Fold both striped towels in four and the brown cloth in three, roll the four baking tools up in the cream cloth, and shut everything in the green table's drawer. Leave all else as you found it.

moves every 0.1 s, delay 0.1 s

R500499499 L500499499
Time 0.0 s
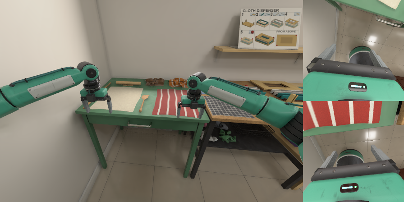C532 R556607379500600500600500495110e622562312 L436592374500600501600500495110e372551307 E503531

R500498499 L500498499
R501495499e498497501 L500494499e502496502
R501490499e499492501 L501490499e502491502
R501485499e499487501 L501485499e502487502
R500482499e498484501 L501482498e502484502
R500479499e498481501 L500478499e502481502
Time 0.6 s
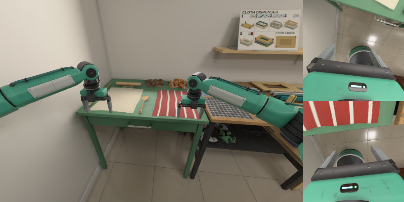C532 R556606379500600500600500495110e622562312 L436592374500600501600500495110e372551307 E503531

R500474499e498478501 L500474499e502479502
R500473499e498478501 L500473499e502478502
R500475499e498478501 L501475499e502478502
R501478499e498479501 L501478499e502478502
R501477499e498479501 L501477499e502479502
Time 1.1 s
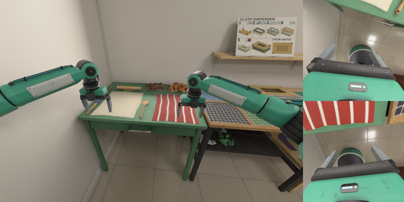C532 R556605379500600500600500495110e621562313 L436591374500600501600500495110e373551307 E503531

R500479499e498480501 L500478499e502480502
R500480499e498481501 L500480499e502481502
R500481499e498482501 L500481499e502482502
R501479499e498482501 L501480499e502482502
R501480499e498483501 L501480498e502482502
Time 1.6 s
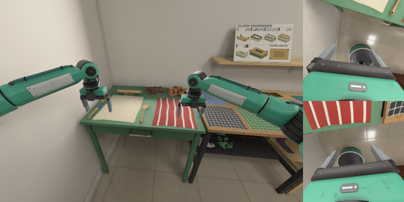C532 R556605379500600500600500495110e621561312 L436591374500600501600500495110e373551307 E503531

R500482499e498483501 L500481498e502482502
R500482499e498483501 L500481499e502483502
R500482498e498484501 L500482499e502484502
R500482499e498485501 L501483499e502485502
R501483499e498485501 L501483499e502485502
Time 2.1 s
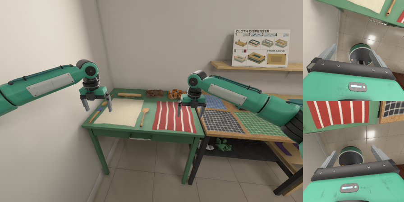C532 R556604379500600500600500495110e621560312 L436590374500600501600500495110e373549307 E503531

R501484499e498486501 L501484499e502485502
R500484499e498486501 L500484499e502485502
R500484499e498486502 L500484499e502486502
R500484499e498486501 L500484499e501485502
R501480498e498482501 L500480498e501481502
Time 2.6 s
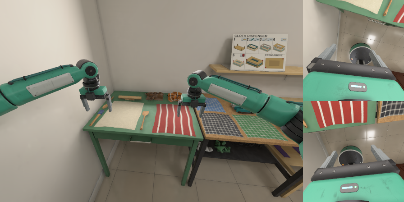C532 R556604379500600500600500495110e621561312 L436590374500600501600500494110e373550307 E503531

R501478498e498478501 L501477498e502479502
R500480498e498481501 L501479498e502481502
R500479499e497482502 L501479499e502481503
R500478500e498480502 L500478500e502480502
R501478499e498479501 L500478499e502480502
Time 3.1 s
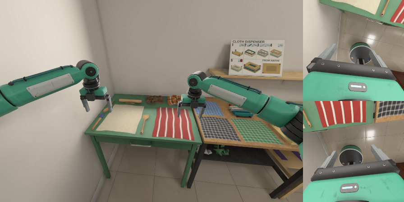C532 R556605379500600500600500495110e621562312 L436591374500600501600500495110e373551307 E503531

R501479498e498481501 L500479498e502481502
R500480498e498482501 L501479498e502481502
R500481499e498482502 L501480499e502481502
R500483499e498482502 L501483499e502482502
R501486499e498484501 L500486499e501483502
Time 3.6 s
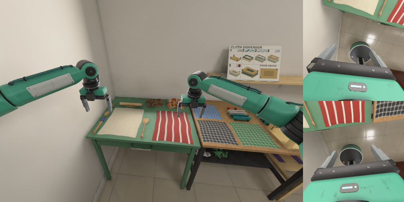C532 R556605379500600500600500495110e622561312 L436591374500600501600500495110e373550306 E503531

R501490499e499490502 L500490499e502488502
Le502495502
hold
hold
hold
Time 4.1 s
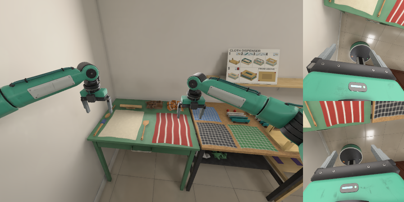C532 R557607379500600500600500495110e622562312 L436593374500600501600500495110e372551306 E503531

R500498498
E500501
E498515
E495541
E492570
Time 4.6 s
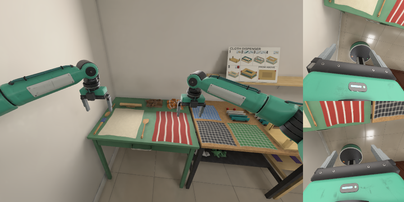C533 R556606379500600500600500496110e621562313 L435592374500600501600500495110e372551306 E503533

E490585
E491578
E494552
hold
hold
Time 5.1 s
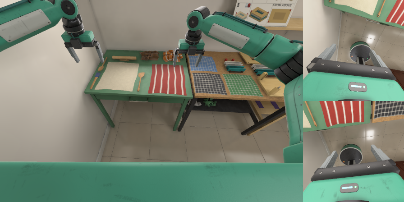C555 R549599385500600500600500500110e618554322 L429585375500600501600500499110e369543304 E500554

hold
hold
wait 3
B504499500
B510498499
B516496499
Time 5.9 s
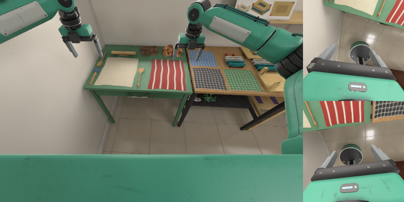C555 R549598386500600500600500500110e618554322 L429584375500600501600500499110e369543305 E500555

B522495498
B528494498
B534492497
B539491497
B543490497
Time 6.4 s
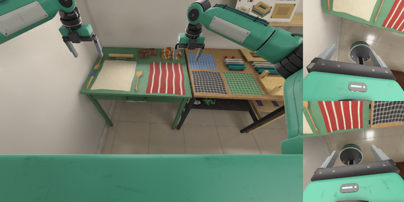C555 R549598386500600500600500500110e618554323 L429584376500600501600500499110e369543305 E500555

B548489496
B551488496
L501499499 B554488496
B554488496
B555487496
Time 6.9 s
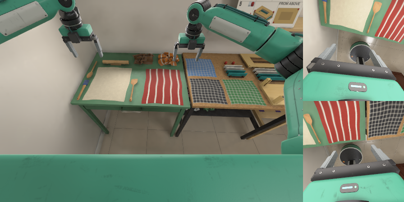C555 R549599386500600500600500500110e617554322 L429584375500600501600500499110e369543304 E500555

B556487496
B556488496
B553488496
B552488496
B548489496
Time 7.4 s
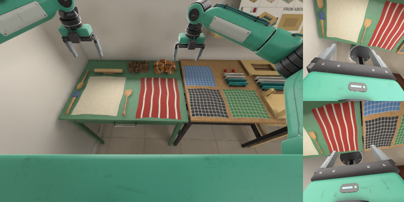C555 R549599385500600500600500500110e618554322 L429584375500600501600500499110e369543304 E500555

B544490496
B539491497
B534492497
B529493498
B524495498
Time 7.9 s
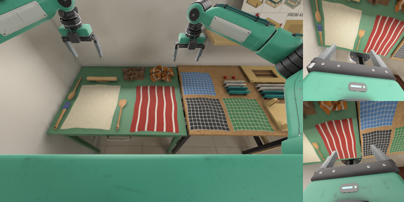C555 R549599385500600500600500500110e618554321 L429584375500600501600500499110e368543303 E500555

B518496499
B511497499
hold
hold
hold
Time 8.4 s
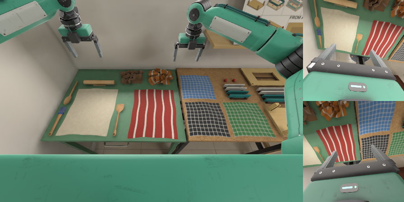C555 R549599385500600500600500500110e618554321 L429584374500600500600500499110e368543303 E500555

hold
hold
hold
hold
hold
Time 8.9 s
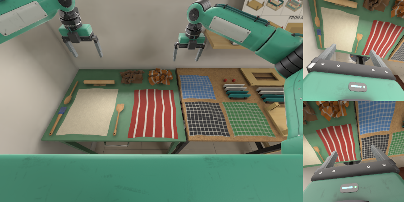C555 R549599385500600500600500500110e617554322 L429584375500600501600500499110e369543304 E500555

hold
hold
hold
R500503500500497500460 L503504500500503500460
R500508500500495500460 L506509501500506500460
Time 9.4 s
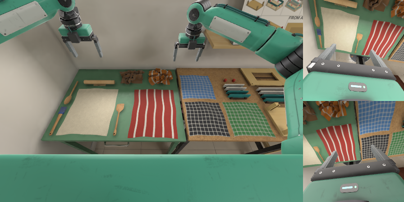C555 R549599385500600500600500501108e617554322 L429584375500600501600500499109e369543304 E500555

R499513500500492500460 L509516503500508500460
R499517501500489500468 L512521504500511500466
R499522502500486500500 L515527505500514500500
R498525503500484500500 L517530506500516500500
R498527502500483500500 L518532507500517500500
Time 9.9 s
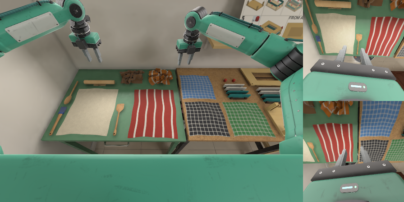C555 R548608387500600499598500520044e616560323 L435596378500600500598500479044e373549309 E500555

R498527503501482500500 L518532507501518500500e514511513
R498527502501483500500e495510502 L517532507501518500500
R498526502500483501500 L517531506500517500500
R498525503500483501500 L518532506500517500500
R498528503500482500500 L518533507500517500500
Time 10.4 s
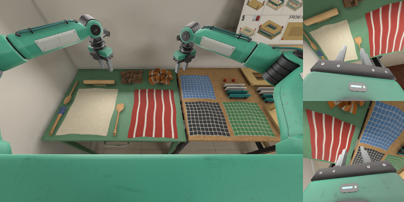C555 R547623389500600500586500551044e614566323 L444613382500600500586500449044e380555315 E500555

R498526503501483500500 L518532508501518500500
R498527502500483500500 L518532507501518499500
R498527503500483500500 L517532506500517499500
R497527502500483500500 L517531506500517500500
R498526503501483500500 L517532507501517500500
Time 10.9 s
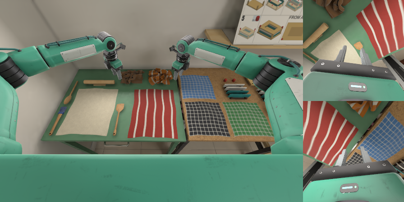C555 R546636391500600499568501573044e611571324 L452629386500600500567499426044e387562320 E500555

R498527502501482500500e489511503 L518532507501517500500
R498526503501483500500e489509503 L518532507501517500500
R498526503500483500500 L517532507500518500500
R498527503500483500500 L517533506500518500500e526518509
R497527503500482500500 L518532507501518500500e527516509
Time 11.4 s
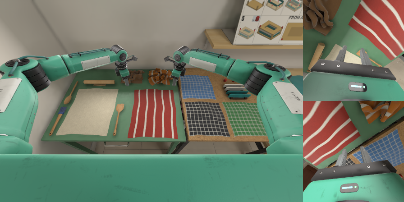C555 R545651393500600500542500591044e607577325 L462647390500600500540500408044e398572325 E500555

R498527502500483500500 L517532507501517500500e528517508
R498526502501483500500 L517531507500517500500
R498522502501485500500 L515527506500515500500
R498519501500487500500 L513523505501513500500
R498514501500490500500 L509517503501510499500
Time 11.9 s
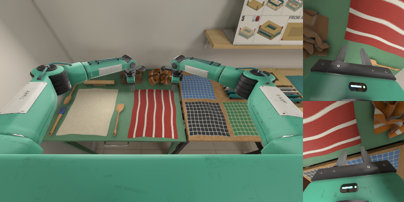C555 R543665395500600500512500599044e601584325 L471664394500600499510499400044e411580328 E500555

R499510500500494500500 L506511502501506499500
R500504500501497500500 L503506500500503500500
R499500499
hold
R500499499500500500500
